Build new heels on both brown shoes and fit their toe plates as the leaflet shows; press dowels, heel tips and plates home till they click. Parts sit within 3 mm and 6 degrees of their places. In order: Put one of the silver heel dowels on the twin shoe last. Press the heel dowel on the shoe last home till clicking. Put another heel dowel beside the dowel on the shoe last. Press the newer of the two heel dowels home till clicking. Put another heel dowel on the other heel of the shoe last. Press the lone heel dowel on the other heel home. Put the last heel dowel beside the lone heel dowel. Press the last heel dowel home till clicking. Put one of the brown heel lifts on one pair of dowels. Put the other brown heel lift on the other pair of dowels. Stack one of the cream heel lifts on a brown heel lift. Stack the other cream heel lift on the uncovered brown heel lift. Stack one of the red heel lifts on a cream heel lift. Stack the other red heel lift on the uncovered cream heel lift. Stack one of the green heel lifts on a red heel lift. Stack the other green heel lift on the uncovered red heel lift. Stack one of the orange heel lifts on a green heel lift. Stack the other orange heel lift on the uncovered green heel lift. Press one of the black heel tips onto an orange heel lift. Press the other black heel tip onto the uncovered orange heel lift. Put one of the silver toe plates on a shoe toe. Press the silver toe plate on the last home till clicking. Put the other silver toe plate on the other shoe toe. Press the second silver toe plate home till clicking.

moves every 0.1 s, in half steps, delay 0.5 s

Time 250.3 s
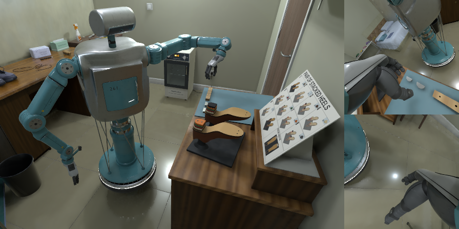C534 R344767463462586535549550429096t515488623i521606624m504606625e334645444 L569633566499600500568500573055t515489624i524419625m506418625e524588606

B510490536
B507493524
B503496512
hold
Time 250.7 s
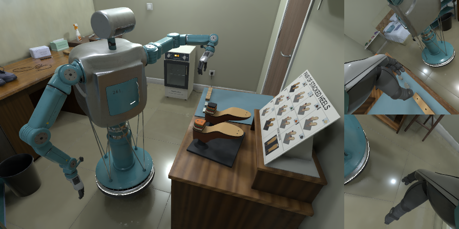C534 R360767438456586526563550441096t515488623i521606624m504606625e354645417 L557634586499600500551500586055t515489624i524419625m506418625e505588616

hold
hold
hold
hold
